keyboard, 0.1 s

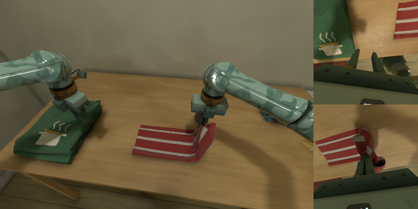R 176 428 329, 0 100 0, 99 0 -15, 3. L -281 395 328, 0 100 0, 89 0 -46, 36. Base. Head 8 45. Camera 1408, 0 71 71, 100 0 0

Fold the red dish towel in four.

R> x3 B 0 20 0.0
